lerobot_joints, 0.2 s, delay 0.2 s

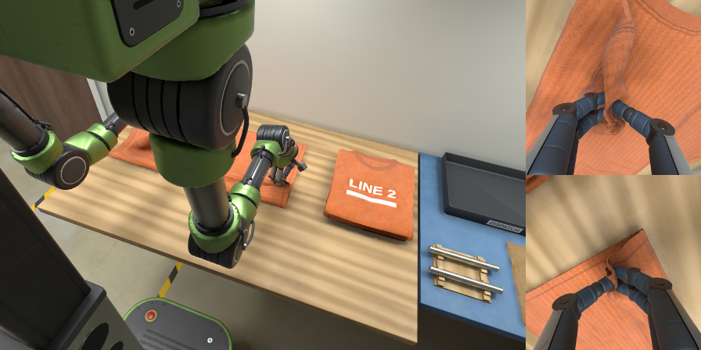R joints 0 2 95 -16 -60 -155, 543 -250 57, 0 -1 -100, -93 37 0, 0, tips 0 -7 143, 12 8 145, -12 9 145. L joints -4 8 90 -23 -65 -142, 579 227 73, 1 -1 -100, 86 50 0, 0, tips 0 6 142, 12 -10 145, -12 -9 145. Torso joints 710. Base. Camera -186 -394 843, 67 19 -72, 33 -94 6
{"right_j1.pos": 0.3, "right_j2.pos": 2.0, "right_j3.pos": 94.7, "right_j4.pos": -16.1, "right_j5.pos": -59.6, "right_j6.pos": -155.1, "right_grip.pos": 0, "right_thumb_x.pos": 0.0, "right_thumb_y.pos": -6.5, "right_thumb_z.pos": 142.6, "right_index_x.pos": 11.5, "right_index_y.pos": 7.6, "right_index_z.pos": 144.9, "right_middle_x.pos": -11.5, "right_middle_y.pos": 8.6, "right_middle_z.pos": 144.7, "left_j1.pos": -3.7, "left_j2.pos": 8.2, "left_j3.pos": 90.0, "left_j4.pos": -23.1, "left_j5.pos": -64.8, "left_j6.pos": -142.2, "left_grip.pos": 0, "left_thumb_x.pos": 0.0, "left_thumb_y.pos": 6.3, "left_thumb_z.pos": 142.2, "left_index_x.pos": 11.5, "left_index_y.pos": -10.0, "left_index_z.pos": 145.3, "left_middle_x.pos": -11.5, "left_middle_y.pos": -8.8, "left_middle_z.pos": 144.6, "t1.pos": 710.1, "forward.pos": 0.0, "left.pos": 0.0, "turn_left.pos": 0.0}

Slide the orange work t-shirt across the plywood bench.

{"right_j1.pos": 0.3, "right_j2.pos": 1.2, "right_j3.pos": 96.3, "right_j4.pos": -15.9, "right_j5.pos": -60.5, "right_j6.pos": -155.5, "right_grip.pos": 0, "right_thumb_x.pos": 0.0, "right_thumb_y.pos": 9.5, "right_thumb_z.pos": 133.6, "right_index_x.pos": 11.5, "right_index_y.pos": -5.7, "right_index_z.pos": 138.9, "right_middle_x.pos": -11.5, "right_middle_y.pos": -4.3, "right_middle_z.pos": 138.8, "left_j1.pos": -3.7, "left_j2.pos": 7.3, "left_j3.pos": 92.5, "left_j4.pos": -22.8, "left_j5.pos": -66.4, "left_j6.pos": -143.0, "left_grip.pos": 0, "left_thumb_x.pos": 0.0, "left_thumb_y.pos": -8.6, "left_thumb_z.pos": 134.3, "left_index_x.pos": 11.5, "left_index_y.pos": 4.2, "left_index_z.pos": 139.2, "left_middle_x.pos": -11.5, "left_middle_y.pos": 4.1, "left_middle_z.pos": 138.9, "t1.pos": 710.1, "forward.pos": 0.1, "left.pos": 0.0, "turn_left.pos": 0.0}
